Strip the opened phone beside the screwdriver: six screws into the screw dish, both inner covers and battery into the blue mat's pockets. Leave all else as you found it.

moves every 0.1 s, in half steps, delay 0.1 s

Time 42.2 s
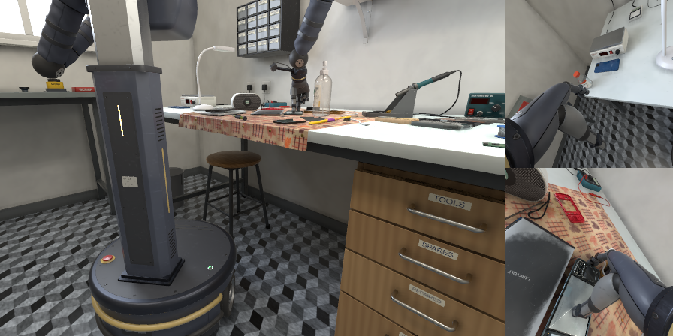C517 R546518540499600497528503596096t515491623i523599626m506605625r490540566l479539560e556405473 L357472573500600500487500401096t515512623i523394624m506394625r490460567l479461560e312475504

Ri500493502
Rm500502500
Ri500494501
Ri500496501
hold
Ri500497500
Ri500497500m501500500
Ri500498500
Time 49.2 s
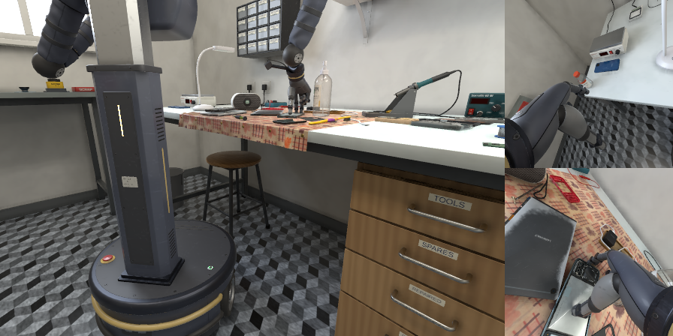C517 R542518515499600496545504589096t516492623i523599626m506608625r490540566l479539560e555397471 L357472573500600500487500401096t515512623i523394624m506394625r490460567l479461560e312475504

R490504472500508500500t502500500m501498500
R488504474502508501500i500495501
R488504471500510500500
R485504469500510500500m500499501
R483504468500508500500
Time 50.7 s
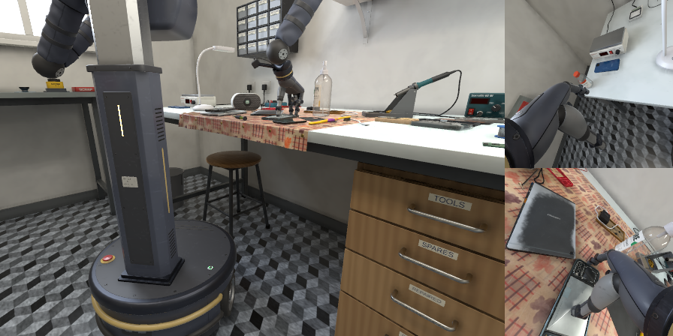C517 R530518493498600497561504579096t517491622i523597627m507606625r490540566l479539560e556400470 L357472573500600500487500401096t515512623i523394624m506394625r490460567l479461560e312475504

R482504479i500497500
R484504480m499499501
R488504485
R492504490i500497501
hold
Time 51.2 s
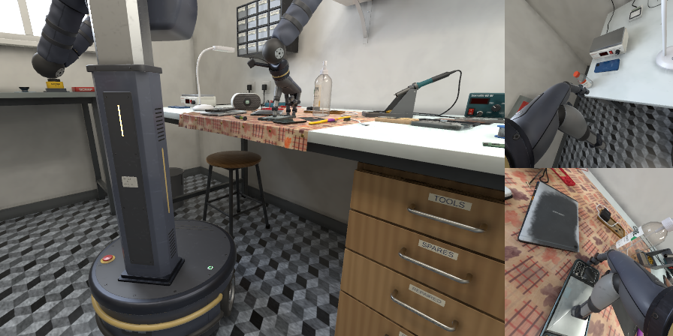C517 R527518489498600497561504579096t517490622i523597626m506608625r490540566l479539560e556402470 L357472573500600500487500401096t515512623i523394624m506394625r490460567l479461560e312475504

Ri500496501
Ri500497501m500496501
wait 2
Ri499498500m500495500
hold
Ri500499500
Ri500499500m501498501
Rt500501500i500499500
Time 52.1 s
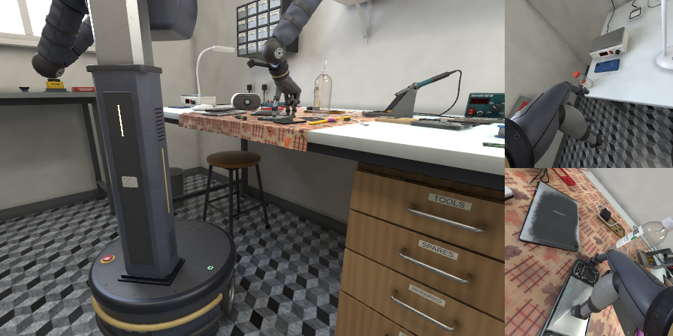C517 R527518489498600497561504579095t517491622i523598626m506605625r490540566l479539560e556403470 L357472573500600500487500401096t515512623i523394624m506394625r490460567l479461560e312475504

Ri500499500
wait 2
Rm501499501
hold
Ri500498501
Rt499501501
Rm500499500
hold
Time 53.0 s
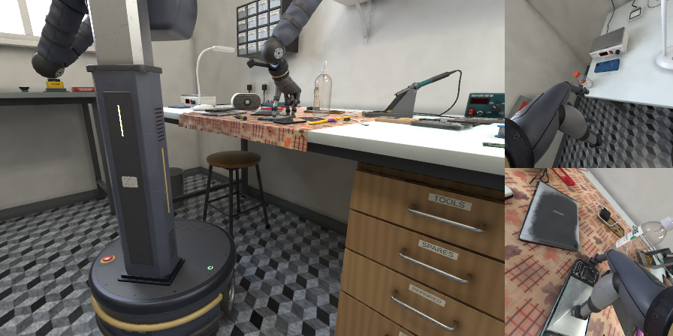C517 R527518489498600497561503579096t517491622i523598627m507606626r490540566l479539560e556403469 L357472573500600500487500401096t515512623i523394624m506394625r490460567l479461560e312475504

hold
Ri500500499
Ri500501499
hold
Rt500501500
Ri500506499
Ri500507499m500499501
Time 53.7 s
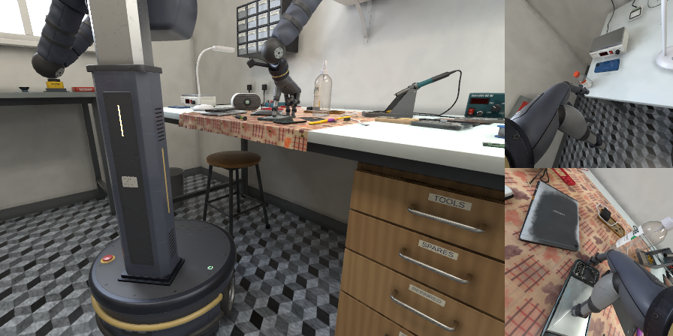C517 R527518489498600497561504579096t516491623i523598626m506606625r490540566l479539560e556403470 L357472573500600500487500401096t515512623i523394624m506394625r490460567l479461560e312475504

Ri500506499
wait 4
Rt500502500
hold
Rm501500500
hold
Rm501499500
R500502500
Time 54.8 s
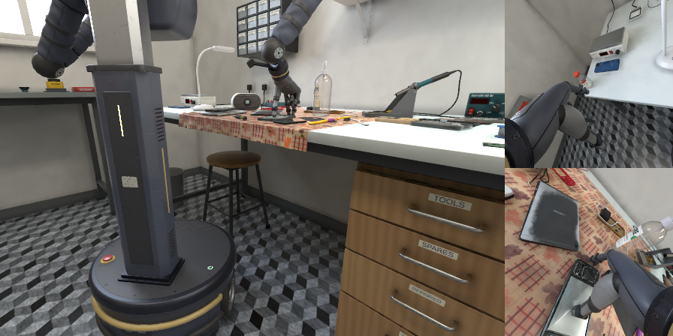C517 R527518489498600497561504579096t516491622i523606624m506607625r490540566l479539560e556403470 L357472573500600500487500401096t515512623i523394624m506394625r490460567l479461560e312475504

R500494500
R500486500500502500500t499513503i500491501m500493500
R499482497500506500500t499512502i500486501m499488500
R500484493499514502500i500487500m499488500
R500490488499524502500i500491500m500488500
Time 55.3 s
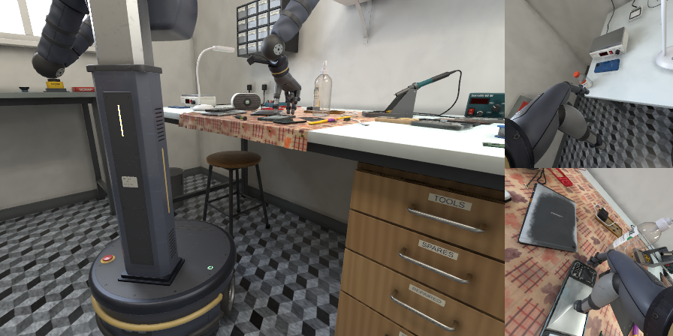C517 R527515488497600497564504577078t515502625i523594626m506597625r490540566l479539560e556400470 L357472573500600500487500401096t515512623i523394624m506394625r490460567l479461560e312475504

R503496485499532502500t500502500m500495500
R503500485499536502500t500502500m500495500
R501500484499536502500t500506500i500496500m500497500r500500499l500500499
R501500484499534502500t499500500i501499500m500498500r501500500l500499500
R502500482499534502500t500508500i500496500m500495500r500500499l500500499
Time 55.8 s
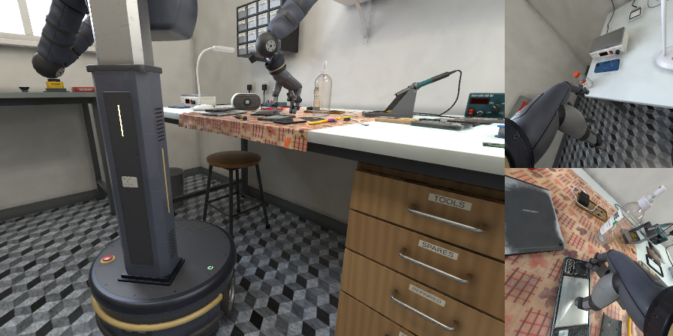C517 R527514484495600497584506553064t515508625i523586626m506588625r490540566l479539559e556401470 L357472573500600500487500401096t515512623i523394624m506394625r490460567l479461560e312475504

R502500482499536502500t500498500i500501500m500500499r500500501l501500500
R503500485499536502500m500501500
R501500487499534502500
R500504488499528502500
R500512493
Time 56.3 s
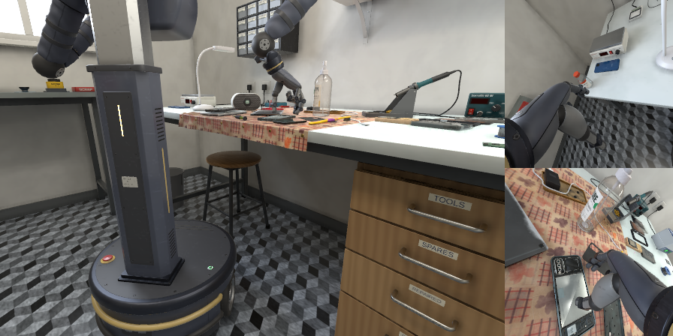C517 R528514480492600498597508523065t515507625i523587626m506587625r490540567l479539559e556403469 L357472573500600500487500401096t515512623i523394624m506394625r490460567l479461560e312475504

R501516498
R501514498
R500510500500500500500
R500510500
R500508500
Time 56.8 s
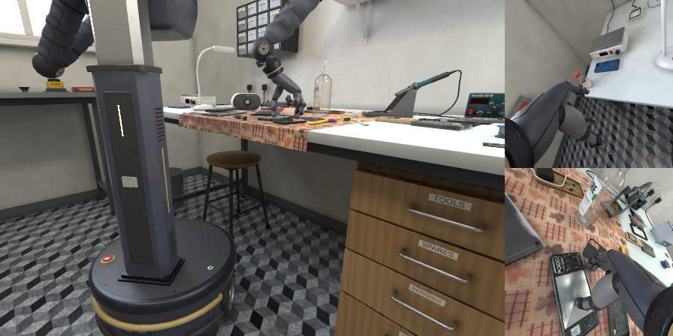C517 R528518479492600499598508520066t515506625i523587626m506587625r490540567l479539559e556407468 L357472573500600500487500401096t515512623i523394624m506394625r490460567l479461560e312475504

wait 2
Ri500501500
hold
Rt500501500
hold
Ri501501500
R500506500498500503500
R501506503498498506500
R500508504500492504500
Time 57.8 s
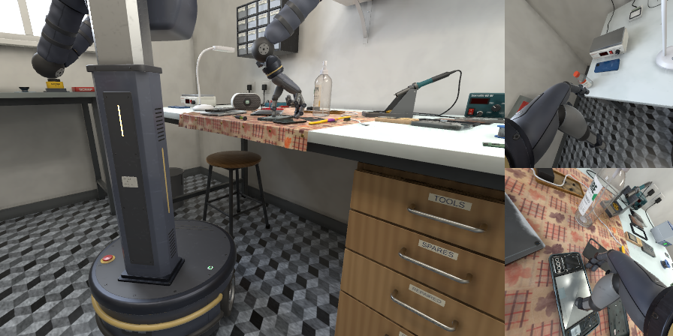C517 R528518479491600498598509519066t515506624i524587625m506587625r490540567l479539559e556407468 L357472573500600500487500401096t515512623i523394624m506394625r490460567l479461560e312475504

R498508506501484503500
R497508508501480503500
R496508509500480504500i501501500m501501501
R495508511500478504500
R494508510498474503500
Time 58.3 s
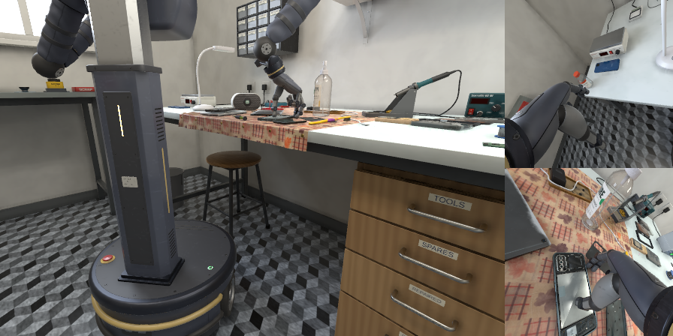C517 R528518480491600497594509532065t515507625i523588625m506586625r490540567l479539559e556405468 L357472573500600500487500401096t515512623i523394624m506394625r490460567l479461560e312475504

R494508510498472503500m501502501
R492508512500470504500m501503501
R491508513500468504500i501499500
R490508512500466504500
R491508511500466504500m501504501
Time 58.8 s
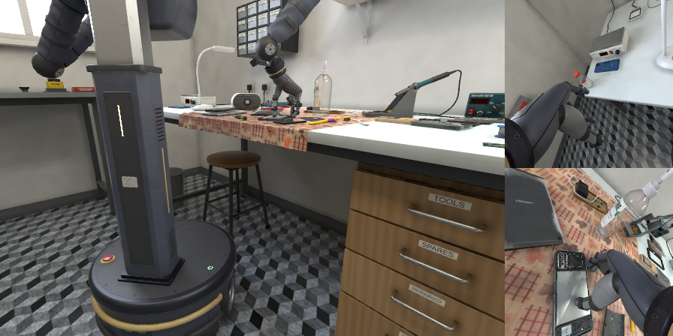C517 R527518482493600494583509554066t515507625i523589625m506586625r490540567l479539559e556404469 L357472573500600500487500401096t515512623i523394624m506394625r490460567l479461560e312475504

R489508510498466503500i501499501
R487506509498466503500
R486508510500464504500i502498501m501504501
R487508509498464503500
R487508506497464505500i502498500m501503501
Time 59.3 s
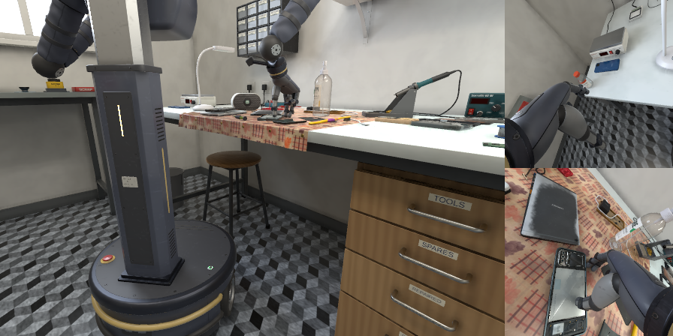C517 R525518485495600493563509577066t515507625i523588626m506587625r490540567l479539559e556402470 L357472573500600500487500401096t515512623i523394624m506394625r490460567l479461560e312475504

R487508506497464505500
R485508505498466503500
R485508505496466502500i500499500
R486508503496468502500
R484508502497470505500
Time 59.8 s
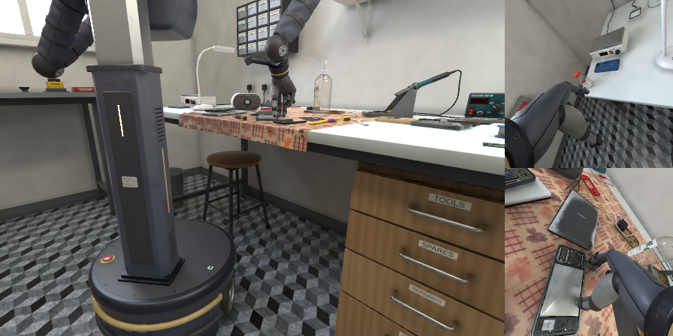C517 R522518487498600491536509593065t515507625i525586626m506588625r490540567l479539559e556400470 L357472573500600500487500401096t515512623i523394624m506394625r490460567l479461560e312475504

R486508500497470505500i500500499
R487508499496472502500m502503501
R487508499496474502500i500501500
R488508500496476502500m502503501
R489508498496478502500
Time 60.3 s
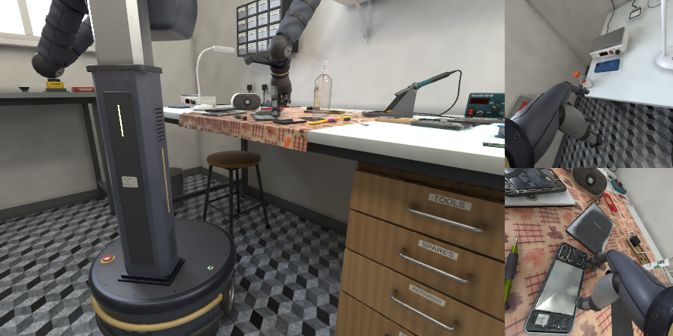C517 R519518487500600491511509599065t515507625i524587625m506587625r490540567l479539559e556398471 L357472573500600500487500401096t515512623i523394624m506394625r490460567l479461560e312475504

R491508496496480502500t500499500
R492508497496484502500
hold
hold
hold
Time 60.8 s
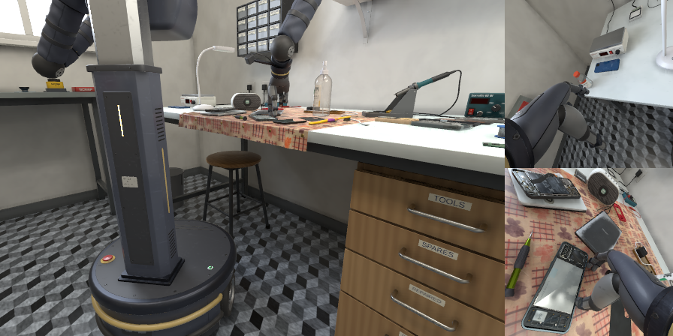C517 R518518488501600491497509600066t515506625i523587625m507587625r490540567l479539559e555397472 L357472573500600500487500401096t515512623i523394624m506394625r490460567l479461560e312475504

Ri502500501
R498508496
R498504496t500494500i502507500m501509501
R498496496t500486500i501517499m501520500e500492512
R497488498t500484499i501519498m500526499
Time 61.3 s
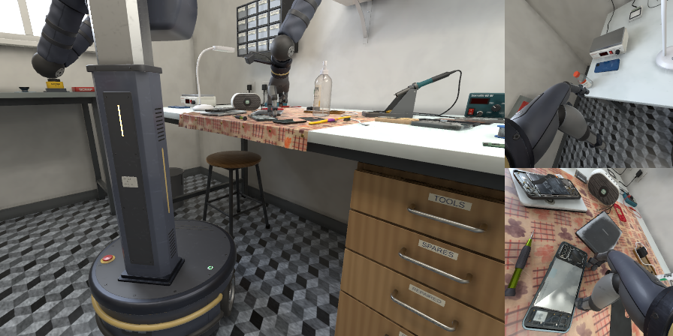C517 R518517487501600490497510600073t515503625i525591626m507591626r490540567l479539559e555397472 L357472573500600500487500401096t515512623i523394624m506394625r490460567l479461560e312475504

R497482501497500501500i499510498m500522497
R497482498500506500500m499503499
R495490497501516498500m499493500
R492496497503522499500m499491501
R491500499503524499500
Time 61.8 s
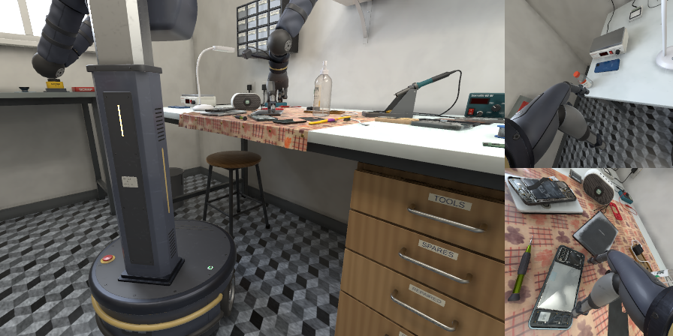C517 R516514487500600490505510599096t515489623i524601626m507608625r490540567l479539559e555394474 L357472573500600500487500401096t515512623i523394624m506394625r490460567l479461560e311475504

R489500498503526499500
R489500498503526499500
R489500498504526498500
R488500500504524498500
R490500501504524498500
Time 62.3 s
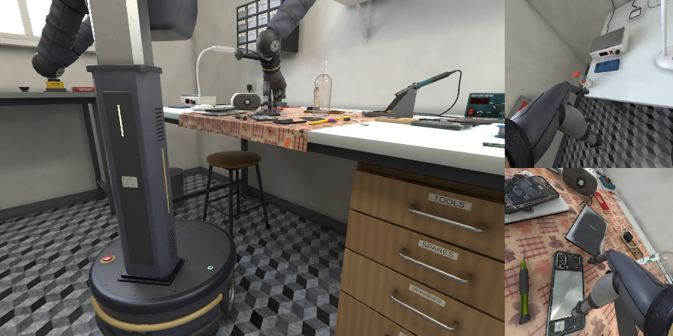C517 R514514487499600493530506595096t515489623i524601626m506606625r490540567l479539559e556400471 L357472573500600500487500401096t515512623i523394624m506394625r490460567l479461560e311475504

R491500499503526499500
R489500498503526499500
R489500498504524498500
R489500498504524498500
R489502498503526499500
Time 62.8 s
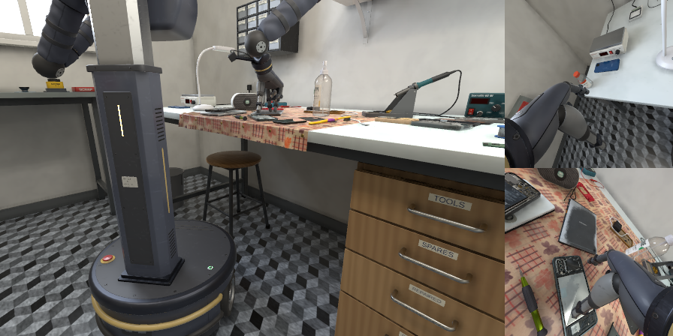C517 R511514486499600497552503586096t515489623i524601626m506606625r490540567l479539559e556409468 L357472573500600500487500401096t515512623i523394624m506394625r490460567l479461560e311475504

R491504499503522499500
R496504500501512498500
hold
hold
hold
R502500504 B499500500
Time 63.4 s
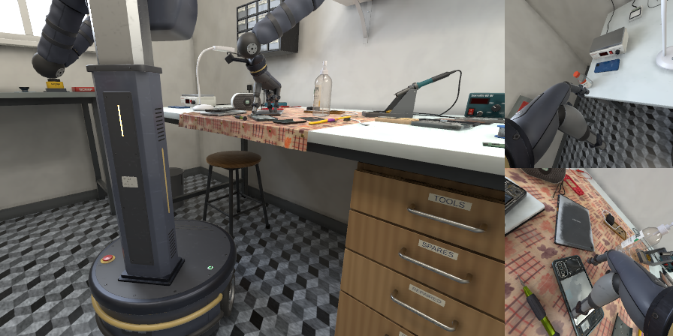C517 R509514486500600498562501578096t515489623i524601626m506606625r490540567l479539559e556416466 L357472573500600500487500401096t515512623i523394624m506394625r490460567l479461560e312475504

R502500508 B496500500
R502500511 B494500500
R502500508 B494500500
hold
hold
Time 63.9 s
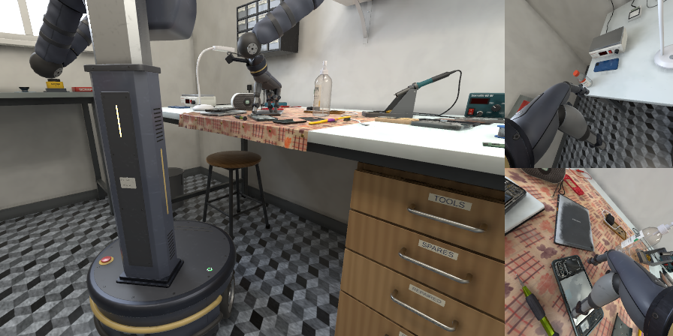C517 R510514486500600498562501578096t515489623i524601626m506606625r490540567l479539559e556415464 L356472570500600500487500401096t515512623i523394624m506394625r490460567l479461560e311475502

hold
R527498529
R552494555
R562490566
R558486568
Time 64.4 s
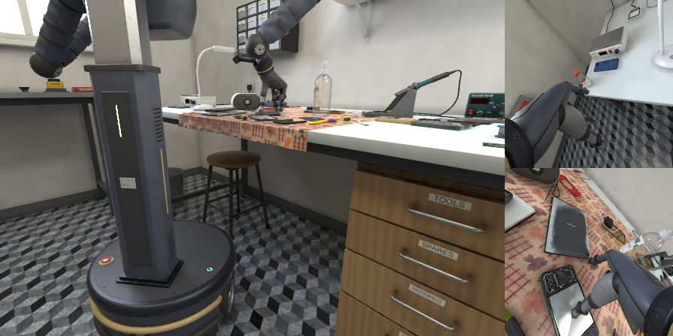C517 R517514494500600498562502578096t515489623i524601626m506606625r490540567l479539559e556409466 L357472571500600500487500401096t515512623i523394624m506394625r490460567l479461560e311475502

R549474572500496500500
R540462571503492499500
R528452568503492499500
R520446568501490498500
R517444570500490500500
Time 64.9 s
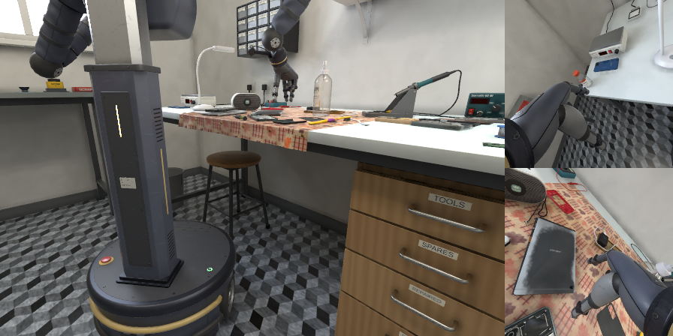C517 R528504514500600499558501581096t515489623i524601626m506606625r490540567l479539559e554393468 L357472571500600500487500401096t515512623i523394624m506394625r490460567l479461560e311475502

R515448565502490501500
R511468538
R504490512
hold
hold
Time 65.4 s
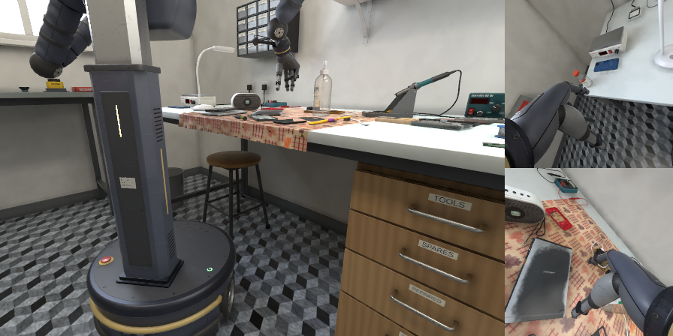C517 R531495525500600499553501585096t515489623i524601626m506606625r490540567l479539559e551383469 L356472571500600500487500401096t515512623i523394624m506394625r490460567l479461560e311475502

hold
hold
B495500500
B483500500
B468500500
B457500500
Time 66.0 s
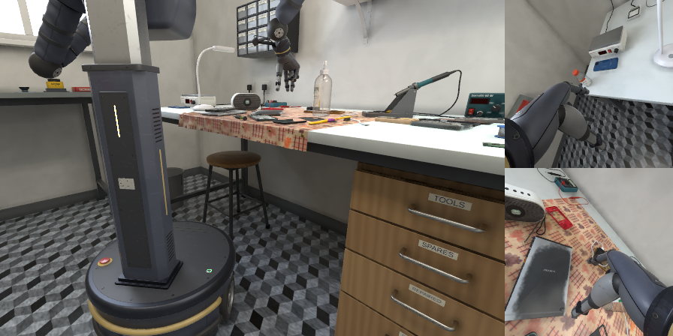C517 R531496523500600499553501585096t515489623i524601626m506606625r490540567l479539559e551383465 L356473569500600499487499401096t515512623i523394624m506394625r490460567l479461560e311475499

B454500500
B459500500
B472500501
B488500500
B496500494
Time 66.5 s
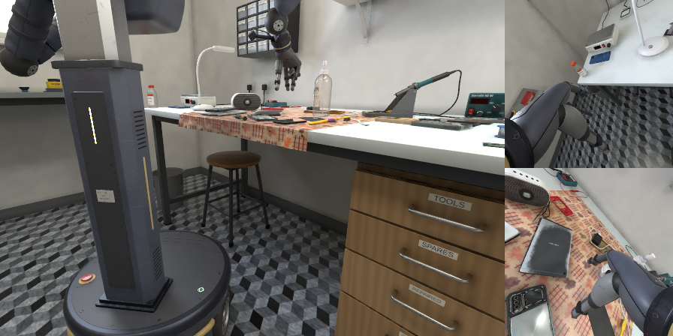C517 R528495499500600500553500585096t515489623i524601626m506606625r490540567l479539559e548383444 L353471545500600500487500401096t515512623i523394624m506394625r490460567l479461560e308475477

B494500483
B487500470
L501496491 B481501459
R501498491 B477501449
R500500496 L501498498 B474501441
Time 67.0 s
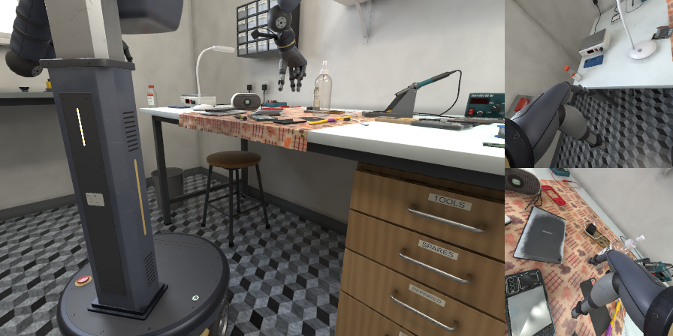C517 R532496485500600499560501580096t515489623i524601626m506606625r490540567l479539559e547383427 L361472545500600500479500402096t515512623i523394624m506394625r490460567l479461560e311475480

B470502434
L502500501 B468502428
R499498494 B466502426
B466502426
B466502425
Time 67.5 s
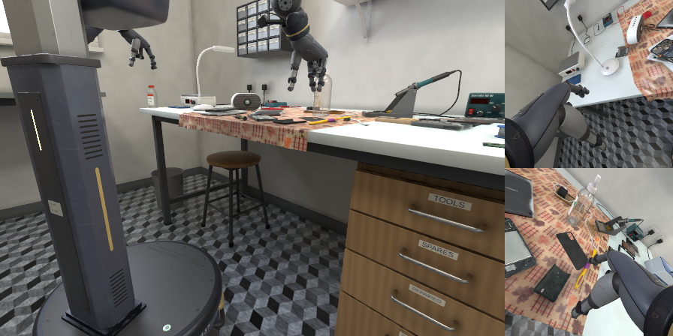C517 R535496436500600500578500562096t515489623i524601626m506606625r490540567l479539559e535383377 L387472539500600500455500411096t515512623i523394624m506394625r490460567l479461560e321475489

B467502428
B469502432
B473502439
B476502447
R502500504 L500502504 B480501458
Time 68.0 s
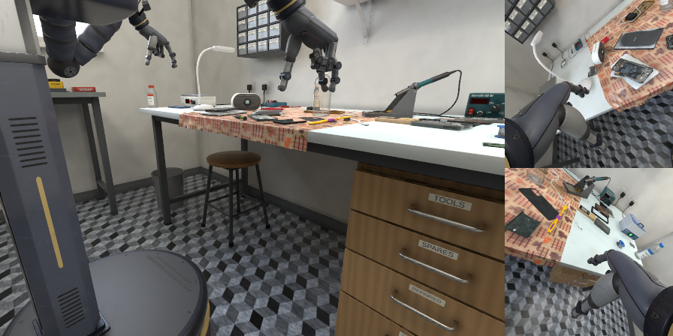C517 R525495386500600500592500539096t515489623i524601626m506606625r490540567l479539559e509383329 L410472525500600500432500426096t515512623i523394624m506394625r490460567l479461560e333475495

L498502503 B485501469
R500500504 B490501479
B496501490
R502500504 L501500503
hold
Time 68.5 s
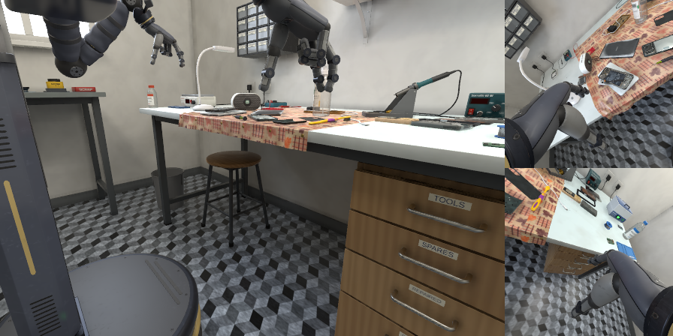C517 R517495367500600500596500528096t515489623i524601626m506606625r490540567l479539559e495383312 L417472517500600500425500434096t515512623i523394624m506394625r490460567l479461560e338475496

hold
L498500499
hold
hold
hold
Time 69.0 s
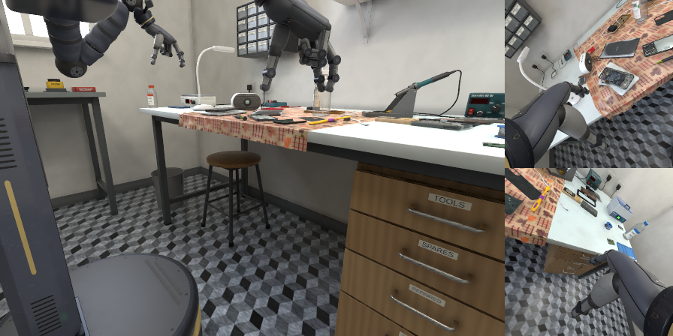C517 R518495368500600500596500528096t515489623i524601626m506606625r490540567l479539559e496383313 L417472518500600500425500434096t515512623i523394624m506394625r490460567l479461560e338475496

hold
hold
R495502542500496500500 B500500500
R492506586500492500500
R490510601500490500500
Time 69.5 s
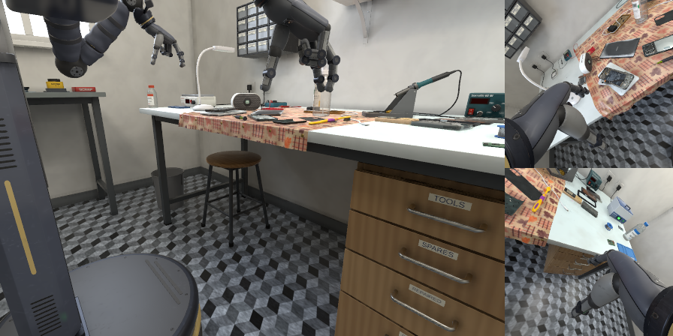C517 R517496371500600500596500530096t515489623i524601626m506606625r490540567l479539559e497386312 L417472518500600500425500434096t515512623i523394624m506394625r490460567l479461560e338475496

R491508599500490500500
R490506596501490498500
R490508596501490498500
R489508598500490500500
R490508601500490500500
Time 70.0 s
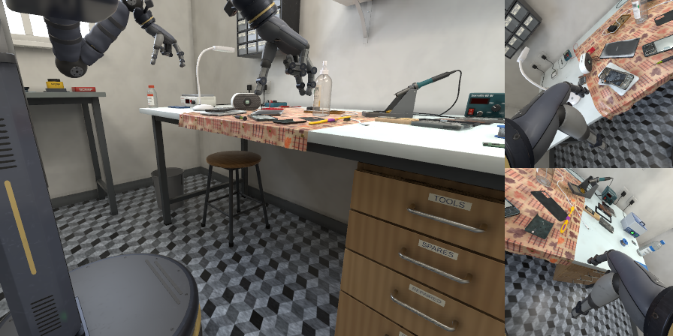C517 R515498398500600500593500538096t515489623i524601626m506606625r490540567l479539559e497431310 L417472518500600500425500434096t515512623i523394624m506394625r490460567l479461560e338475496

R489508602501488498500e501616587
R487508601501488498500e506590594
R488506599501490498500e507574597
R489506598501490498500
R489508598500490500500
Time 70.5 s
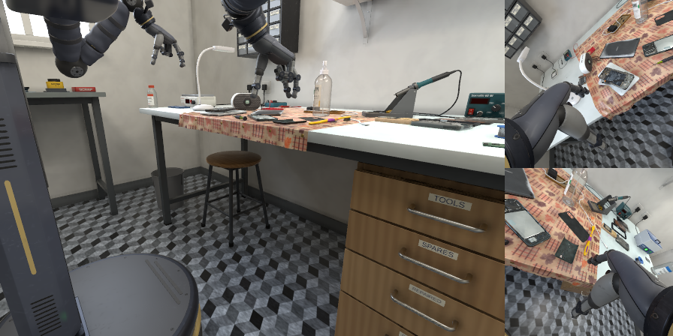C517 R512500426500600500588500547096t515489623i524601626m506606625r490540567l479539559e497463334 L417472518500600500425500434096t515512623i523394624m506394625r490460567l479461560e338475496

R489508598502490501500
R490506596503490499500
R490506596501490498500
R489508598500490500500
R491508599500490500500e498504589
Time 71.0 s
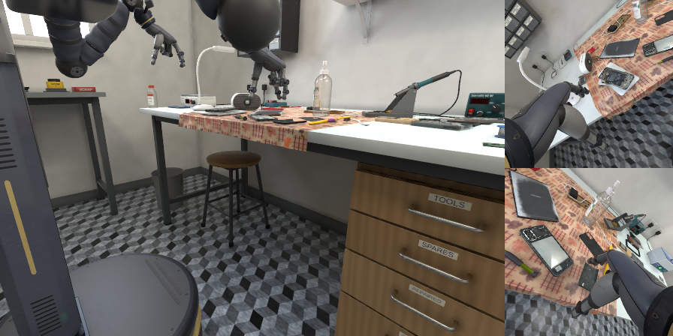C517 R509502454501600500583500556096t515489623i524601626m506606625r490540567l479539559e497473361 L417472518500600500425500434096t515512623i523394624m506394625r490460567l479461560e338475496

R492506597503490499500e497498586
R492506594503492499500e492496583
R491512587501492498500
R492520576501492498500
R495530544
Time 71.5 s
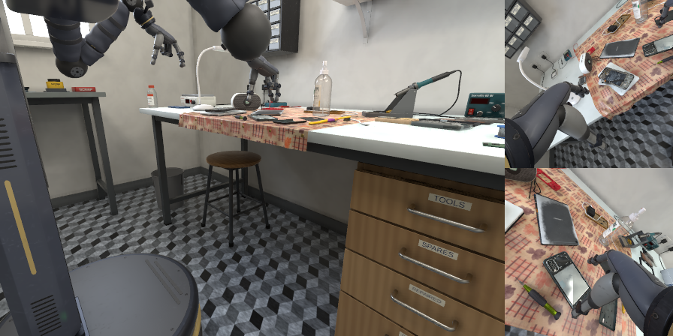C517 R507504480501600500578499563096t515489623i524601626m506606625r490540567l479539559e495472385 L417472518500600500425500434096t515512623i523394624m506394625r490460567l479461560e338475496

R499534513
R501524498
hold
hold
hold
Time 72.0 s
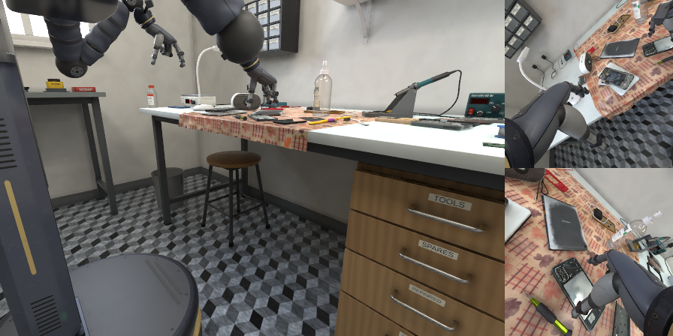C517 R506511486501600500577499564096t515489623i524601626m506606625r490540567l479539559e492473390 L417472518500600500425500434096t515512623i523394624m506394625r490460567l479461560e338475496

R500514500500498500500
R500526500
R501530498500498500500
R500528500
R500520500500498500500
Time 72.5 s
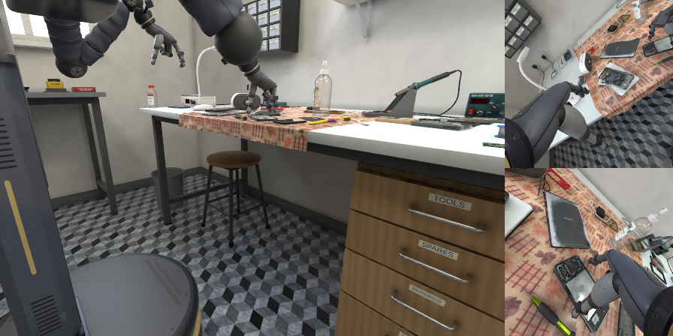C517 R506515486501600500576499565096t515489623i524601626m506606625r490540567l479539559e491474389 L417472518500600500425500434096t515512623i523394624m506394625r490460567l479461560e338475496

R500512500
R500510500
R500508500
R500504500500494500500
R501502498500488500500
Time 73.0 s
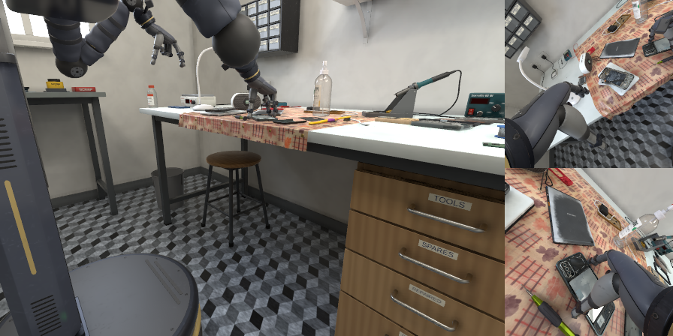C517 R507519486501600501575499566096t515489623i524601626m506605625r490540567l479539559e491475389 L417472518500600500425500434096t515512623i523394624m506394625r490460567l479461560e338475496

R503502499500484500500
R503502499500482500500i500505498
R503502499499480502500
R504502500499478502500t499500500i500506498e521484490
R504502500500476500500m501500501
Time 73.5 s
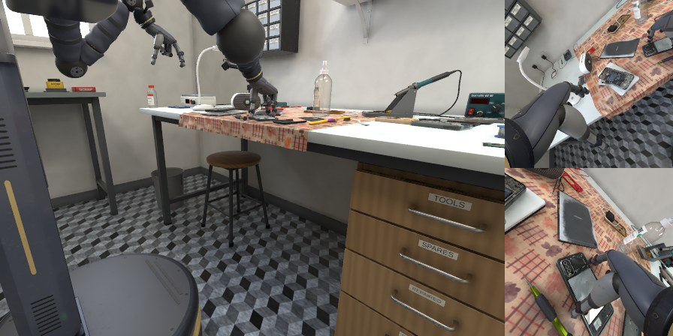C517 R507519486501600501564499577096t516488623i523602626m506606625r490540567l479539559e493474386 L417472518500600500425500434096t515512623i523394624m506394625r490460567l479461560e338475496

R504502500500474500500
R506502499499474502500i500501500
R506502499499474502500
R506502499499474502500t498501500
R503502499499476502500i501499500m501499500
